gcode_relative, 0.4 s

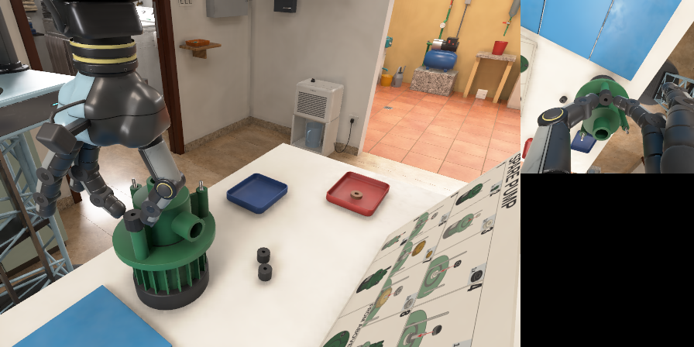R 625 -147 211, -4 -1 -100, -99 -15 4, 23, tips 0 -26 176, 30 100 174, 0 20 177, -30 100 174. Base. Camera 897 -411 467, -29 81 -51, 94 35 3

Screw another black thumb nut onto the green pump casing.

G91 G1 X7.5 Y10.6 Z40.7 A0.0 B0.0 C11.4 S35.8
M100 (thumb) 0.0 -0.7 0.2
M100 (index) 0.0 19.4 -13.0
M100 (middle) 0.0 4.4 0.5
M100 (ring) 0.0 18.5 -12.5
